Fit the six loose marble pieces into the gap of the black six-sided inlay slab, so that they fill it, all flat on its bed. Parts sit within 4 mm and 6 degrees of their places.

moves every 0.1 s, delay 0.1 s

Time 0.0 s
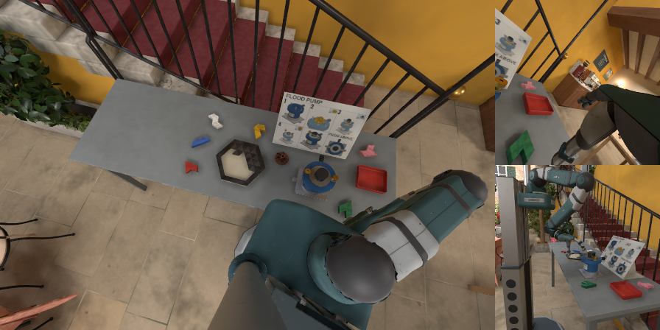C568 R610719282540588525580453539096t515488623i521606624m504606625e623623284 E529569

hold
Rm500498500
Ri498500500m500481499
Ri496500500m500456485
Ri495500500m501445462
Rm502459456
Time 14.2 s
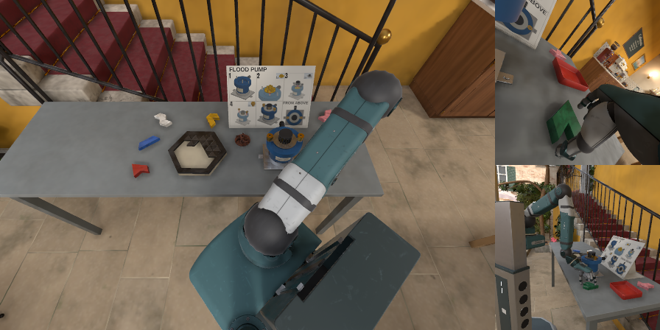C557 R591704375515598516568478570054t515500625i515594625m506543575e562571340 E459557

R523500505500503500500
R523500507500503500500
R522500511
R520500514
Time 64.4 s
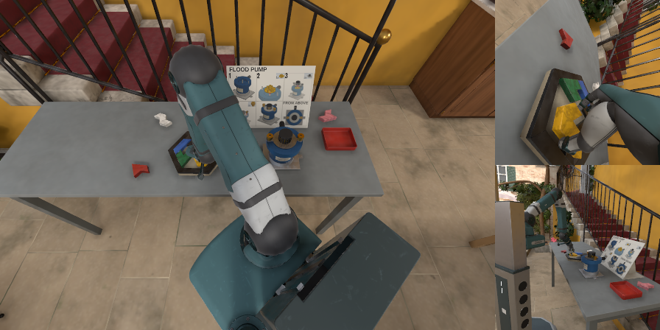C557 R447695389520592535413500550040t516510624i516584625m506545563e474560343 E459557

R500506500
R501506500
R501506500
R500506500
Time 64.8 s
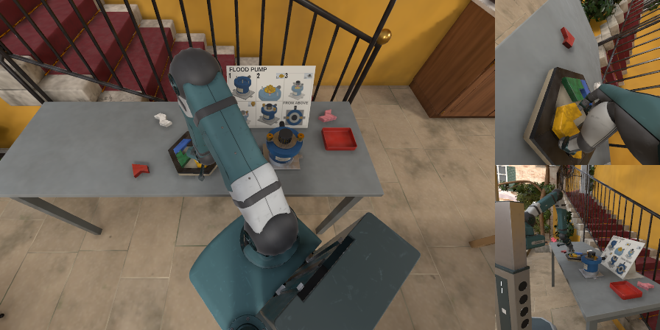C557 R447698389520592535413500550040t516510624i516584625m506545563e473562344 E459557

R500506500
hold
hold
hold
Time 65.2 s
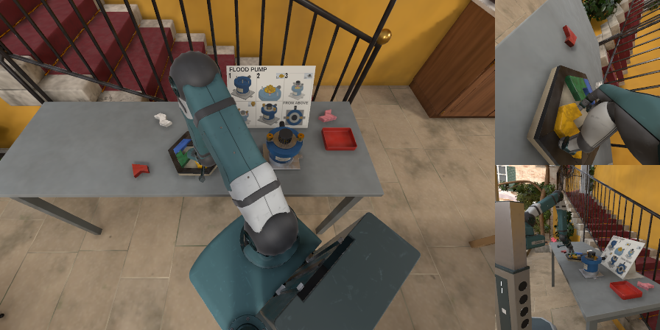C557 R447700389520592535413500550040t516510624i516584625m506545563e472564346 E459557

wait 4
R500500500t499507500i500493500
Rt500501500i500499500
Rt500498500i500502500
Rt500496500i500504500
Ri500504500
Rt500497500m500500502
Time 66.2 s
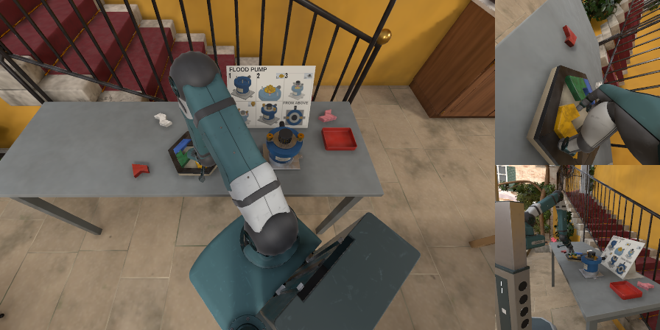C557 R447700389520592535413500550043t516508625i515587625m506545563e472564346 E459557

Ri500501500m500499506
Rm500498507
R500496500t499499500m500499507
R500487500m500500506
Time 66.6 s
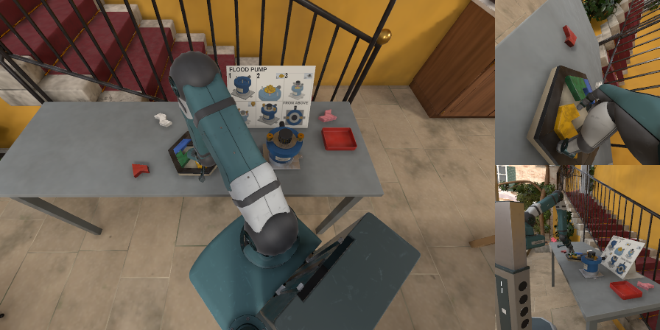C557 R447700389520592535413500550047t516505625i515590625m506543568e472564346 E459557

R500481500
R501479499
R500484500
R500491501
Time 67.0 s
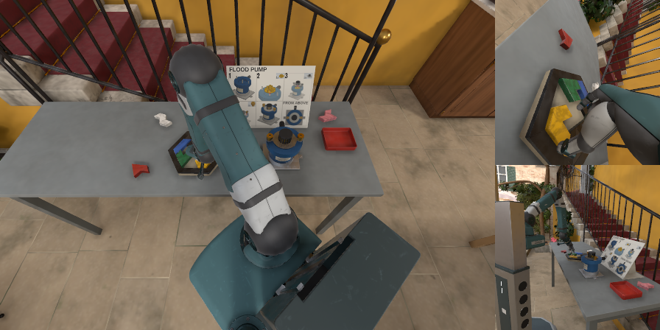C557 R447694389520592535413500550047t515504625i515589625m506543574e474558342 E459557

hold
hold
hold
R490500499499500502500t500495500i500504500
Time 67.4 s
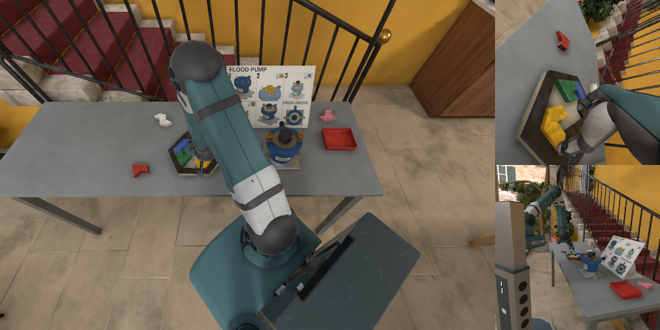C557 R447691389520592535413500550047t515504625i515589625m506543574e475556341 E459557

R478499497497500503500m500500501
R466497496496500505500
R458496495496501507500t500499500
R452497494496501508500
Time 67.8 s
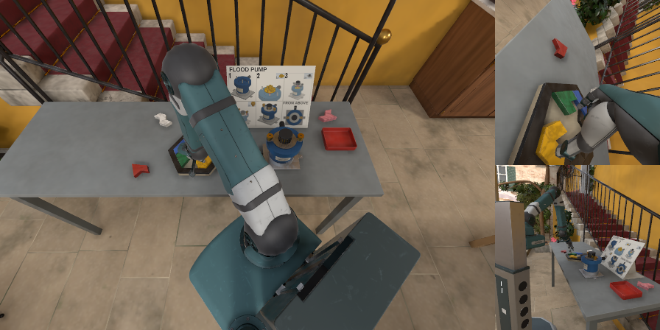C557 R437691388515594531413497550054t515500625i515593625m506543574e472557339 E459557

R449499493495501508500
R448500493495501509500
R448500493496502509500
R448501492496502509500
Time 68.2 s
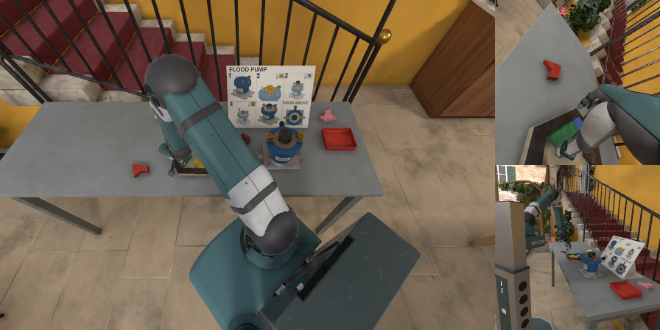C557 R416690386504597524415491552054t515500625i515593625m506543575e465560336 E459557

R447503492496502509500
R447505492496501509500
R448505493496501509500
R452505493496501508500
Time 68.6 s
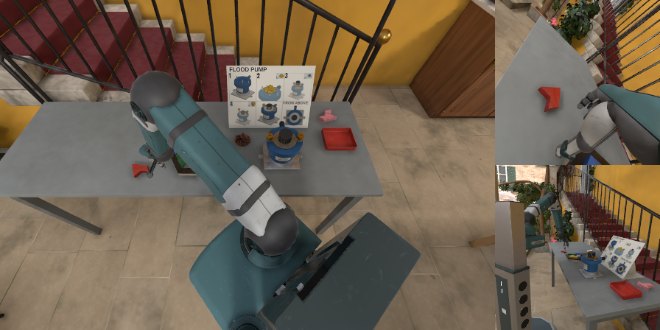C557 R393692383493598518418484555054t515500625i515593625m506543575e456566334 E459557

R456506493496501508500
R464506494497501507500
R473504496498501505500
R486502498499500503500
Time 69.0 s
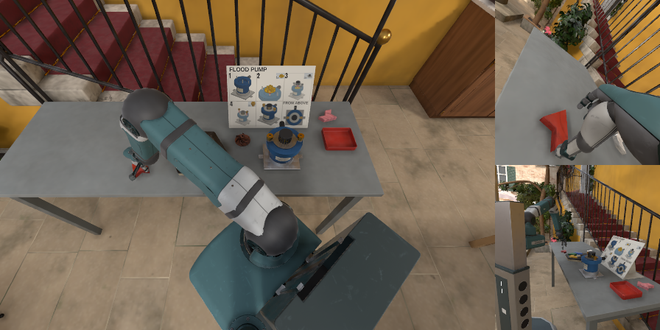C557 R377694381484598513421479557054t515500625i515593625m506543575e449574332 E459557

hold
R500500499
hold
hold
hold
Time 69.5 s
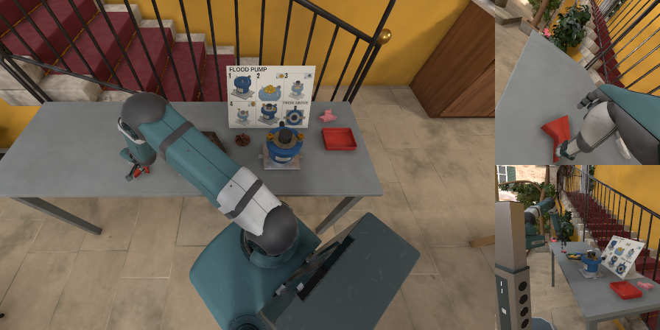C557 R374695380482597513421478557054t515500625i515593625m506543575e447576332 E459557

hold
R500509500
R500518500
R500524501
R500523503
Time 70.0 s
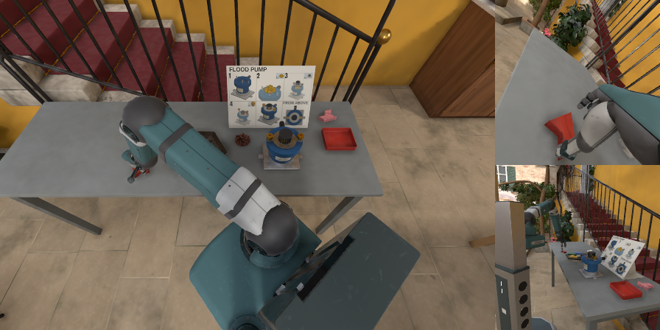C557 R374699380482598513421478557054t515500625i515593625m506543575e446579332 E459557

R502515510500502500500
R504506518500503501500
R505501523500504501500
R504500524500503500500
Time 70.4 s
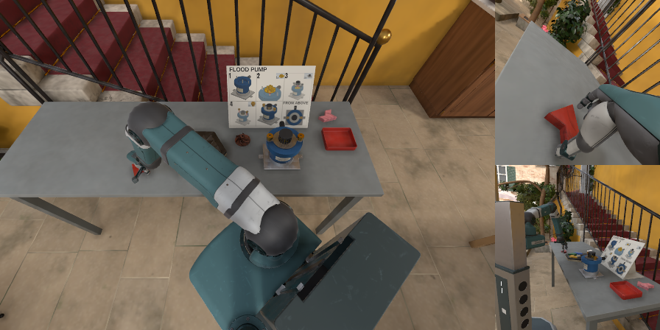C557 R375705385482597514423477560054t516500625i515593625m506543575e445585335 E459557

R502500524500503500500
R499500525500503500500
R496499525
R493500524501502500500
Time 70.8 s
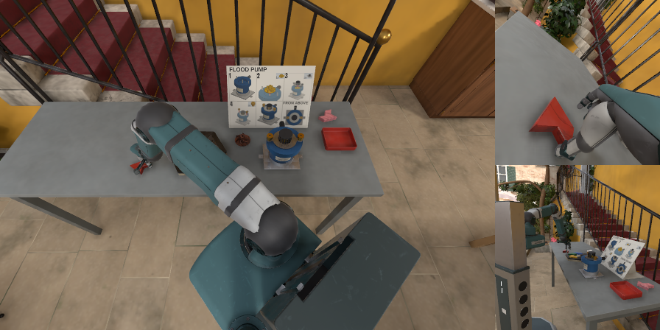C557 R375705396483598514426478563054t516499625i515593625m506543575e447588339 E459557

R490500522
R487500521500501500500t499501499
R484499519
R483499516
